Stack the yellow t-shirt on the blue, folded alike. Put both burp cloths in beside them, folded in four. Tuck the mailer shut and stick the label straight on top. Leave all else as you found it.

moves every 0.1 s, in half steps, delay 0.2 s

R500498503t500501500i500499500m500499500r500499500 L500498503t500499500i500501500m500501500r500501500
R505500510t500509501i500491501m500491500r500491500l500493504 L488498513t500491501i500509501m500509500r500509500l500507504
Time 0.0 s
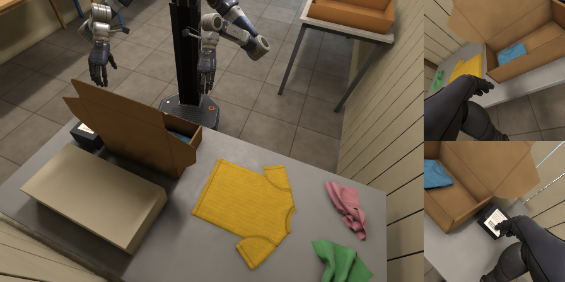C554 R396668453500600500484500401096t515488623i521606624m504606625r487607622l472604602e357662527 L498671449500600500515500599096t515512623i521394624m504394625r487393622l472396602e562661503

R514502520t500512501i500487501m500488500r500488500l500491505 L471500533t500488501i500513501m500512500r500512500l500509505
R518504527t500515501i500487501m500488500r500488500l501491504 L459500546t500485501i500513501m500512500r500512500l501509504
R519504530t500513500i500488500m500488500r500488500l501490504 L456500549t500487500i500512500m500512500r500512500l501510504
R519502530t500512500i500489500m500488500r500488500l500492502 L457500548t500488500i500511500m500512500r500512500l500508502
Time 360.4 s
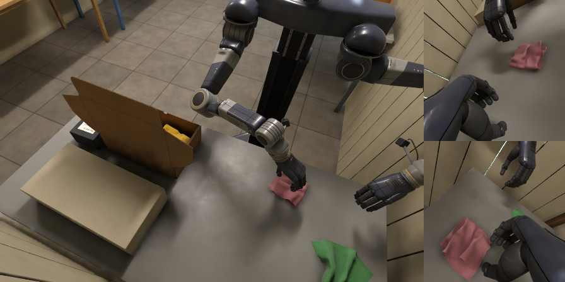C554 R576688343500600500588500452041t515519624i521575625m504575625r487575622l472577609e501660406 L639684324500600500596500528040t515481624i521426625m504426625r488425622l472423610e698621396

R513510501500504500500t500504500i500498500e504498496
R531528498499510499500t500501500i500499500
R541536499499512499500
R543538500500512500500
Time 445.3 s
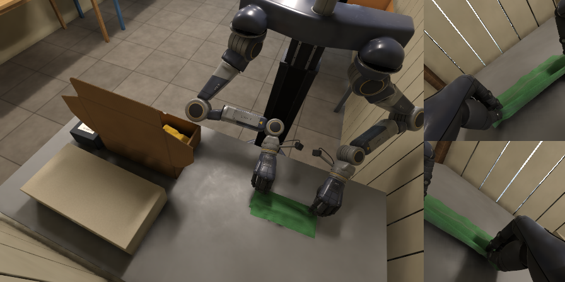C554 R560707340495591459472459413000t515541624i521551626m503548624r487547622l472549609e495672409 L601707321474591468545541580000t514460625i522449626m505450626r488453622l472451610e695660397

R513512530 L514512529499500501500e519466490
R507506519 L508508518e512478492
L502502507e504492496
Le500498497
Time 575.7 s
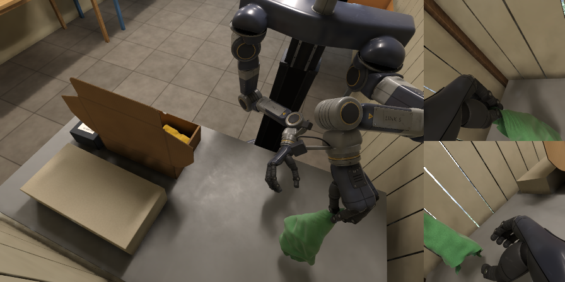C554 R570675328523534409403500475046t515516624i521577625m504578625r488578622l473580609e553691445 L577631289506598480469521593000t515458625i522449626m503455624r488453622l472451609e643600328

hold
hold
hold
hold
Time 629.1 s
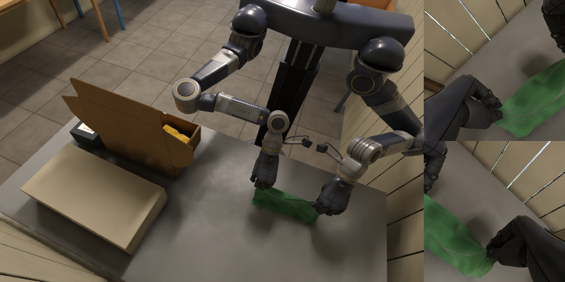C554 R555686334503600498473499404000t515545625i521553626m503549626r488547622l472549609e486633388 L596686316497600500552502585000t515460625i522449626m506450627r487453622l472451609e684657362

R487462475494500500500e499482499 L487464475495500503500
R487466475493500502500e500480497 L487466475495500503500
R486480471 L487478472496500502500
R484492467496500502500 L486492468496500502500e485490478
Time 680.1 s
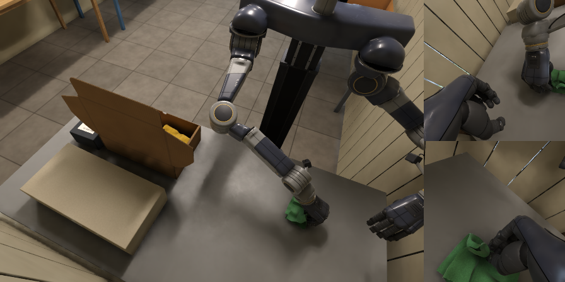C554 R599712318500600500591500460000t515538623i521551626m505550626r488547621l473549609e516645375 L629670298492600496589509544024t515473624i521434626m504433625r487433621l473431610e692653370

hold
hold
Rt504535482
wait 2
R499494504
R497488506
R496484504
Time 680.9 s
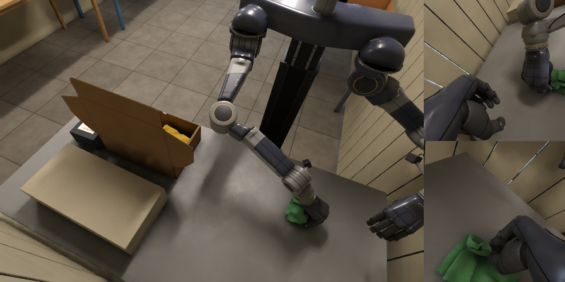C554 R599711318500600500592500460000t516538624i521552626m507550626r488547621l473549609e515645375 L629670298492600496589509544024t515473624i521434626m504433625r487433621l473431610e692653370

R496480504
R496476504
R496478504
R497478503
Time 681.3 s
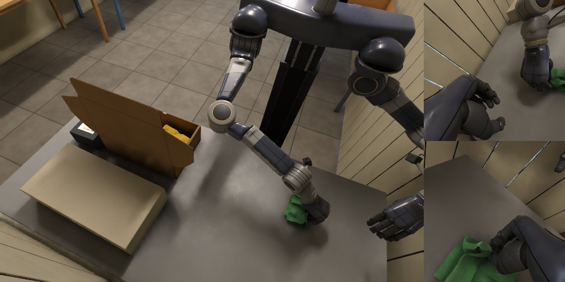C554 R598708319500600500592500460000t516538624i521552626m507550626r488547621l473549609e514643375 L629670298492600496589509544024t515473624i521434626m504433625r487433621l473431610e692653370

R499478504
hold
hold
hold
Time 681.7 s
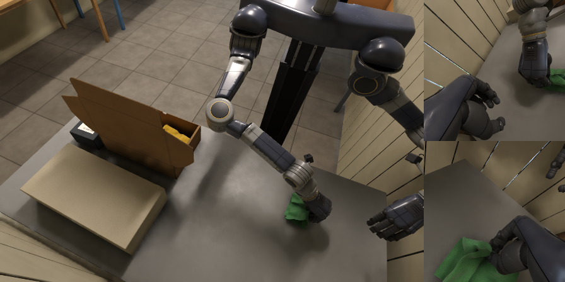C554 R598704319500600500592500460000t516538624i521552626m507550626r488547621l473549609e513641375 L629670298492600496589509544024t515473624i521434626m504433625r487433621l473431610e692653370

hold
R495484503 L496502502499502504500
R490472505 L493506502495504509500
R489468506e487482499 L492508503493504510500
R491468508e487480499 L489506503495504512500
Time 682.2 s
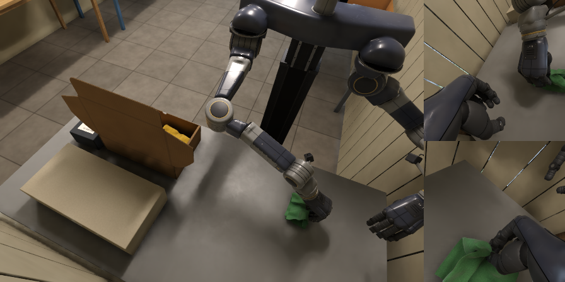C554 R597701319500600500592500460000t516538624i521552626m507550626r488547621l473548609e511640375 L628671298489599495590512543024t515473624i521434626m504433625r487433621l473431610e691655371

R491468508e486480501 L490506502496504510500
R489468506 L493508502495504509500
R489468506 L492508503495504509500
R489468506 L490508502496504510500
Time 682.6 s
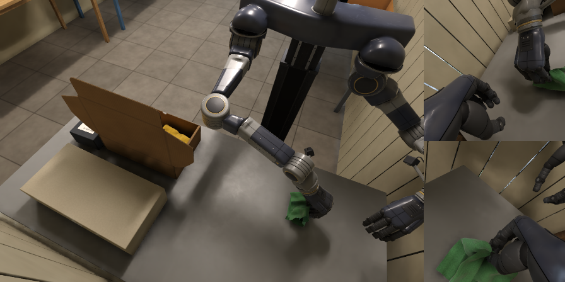C554 R595695320500600500591500460000t516538624i521552626m507550626r488547621l473548609e508636375 L626672298482598492590520540024t515473624i521434626m504433625r487433621l473431610e689659373

R484468509 L492506503496504510500
R478470513 L493504505496504507500
R474470514 L493504505496504507500
R474470514 L493502505496504507500
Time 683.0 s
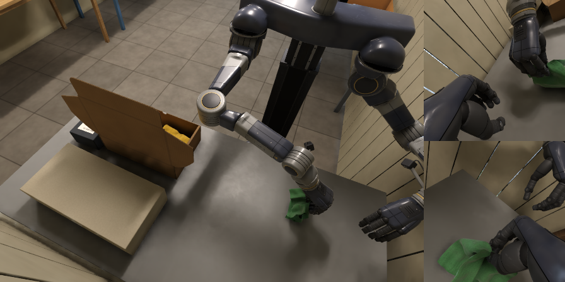C554 R591687322500600500591500460000t516538624i521552626m507550626r488547621l473548609e504633376 L624674298474596490589528536024t515473624i521434626m504433625r487433621l473431610e687663375

R474470514500498500500e474482511 L495502503498504509500
R475470513 L495504503498502509500
R475470513500500500500 L493504505496502507500
R475470513 L493502505496504507500
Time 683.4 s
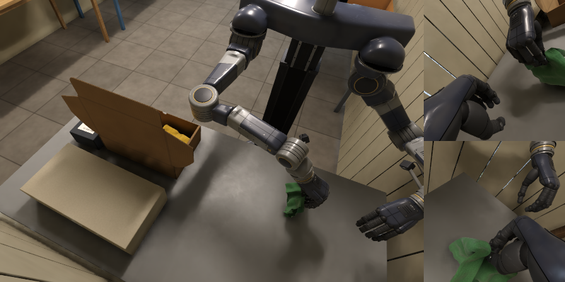C554 R586681324500600500592500460000t516538624i521552626m507550626r488547621l473548609e498630378 L623675298467594488588535533024t515473624i521434626m504433625r487433621l473431610e685666377

R475470513 L493502505496504507500
R475472513 L493504502497504506500
R484482509 L496502502499502504500
hold
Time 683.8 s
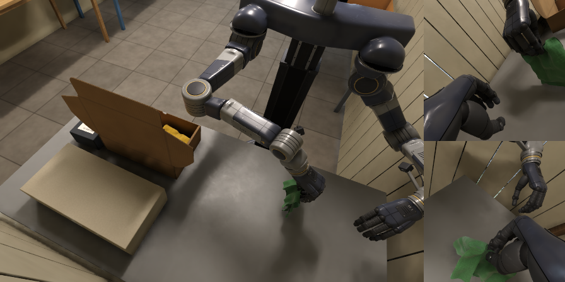C554 R581675326500600500592500460000t516538624i521552626m507550626r488547621l473548609e493627381 L621676298463592487587540530024t515473624i521434626m504433625r487433621l473431610e683669378

hold
hold
hold
hold
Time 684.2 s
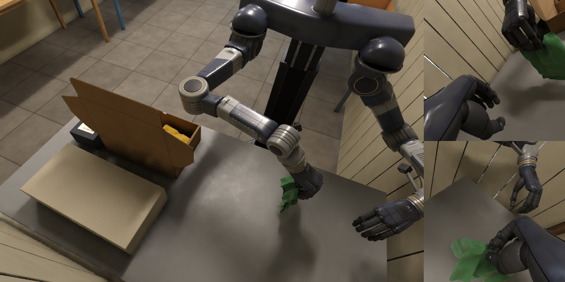C554 R580674327500600500592500460000t516538624i521552626m507550626r488547621l473548609e493627381 L621676298461591487586541529024t515473624i521434626m504433625r487433621l473431610e683669378

hold
hold
hold
hold
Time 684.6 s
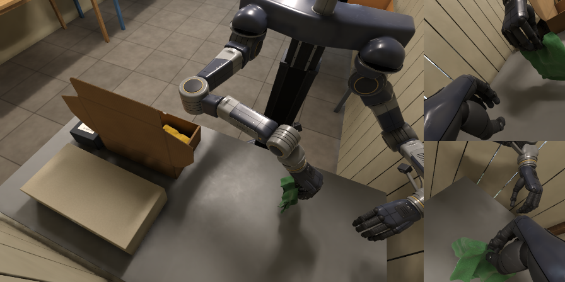C554 R580674327500600500592500460000t516538624i521552626m507550626r488547621l473548609e493627381 L621676298461591487587541529024t515473624i521434626m504433625r487433621l473431610e683669378

hold
hold
hold
hold
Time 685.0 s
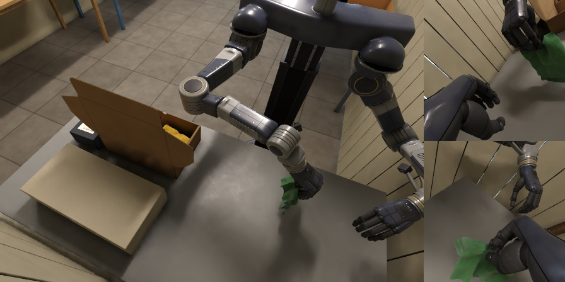C554 R580674327500600500592500460000t516538624i521552626m507550626r488547621l473548609e493627381 L621676298461591487587541529024t515473624i521434626m504433625r487433621l473431610e683669378

hold
hold
hold
hold
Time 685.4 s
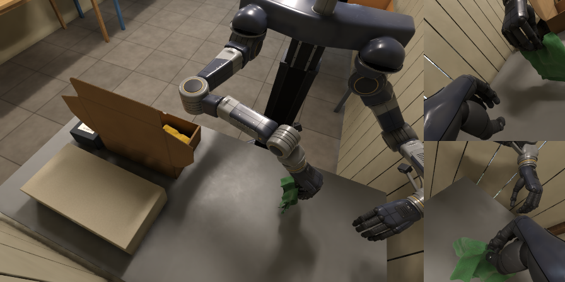C554 R580674327500600500592500460000t516538624i521552626m507550626r488547621l473548609e493627381 L621676298461591487587541529024t515473624i521434626m504433625r487433621l473431610e683669378

hold
hold
hold
hold
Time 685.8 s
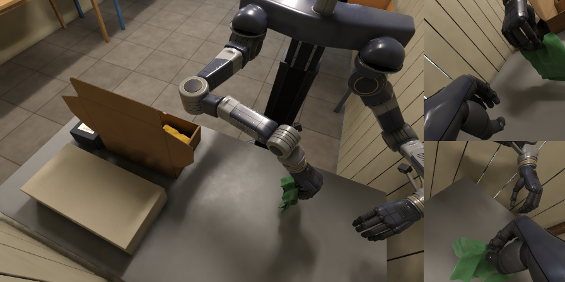C554 R580674327500600500592500460000t516538624i521552626m507550626r488547621l473548609e493627381 L621676298461591487587541529024t515473624i521434626m504433625r487433621l473431610e683669378

hold
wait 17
R520496496494500489500 L506484500502504491500
R541494491490500478500 L511470494503508484500
R546494490489500474500e506534503 L514466491505508483500
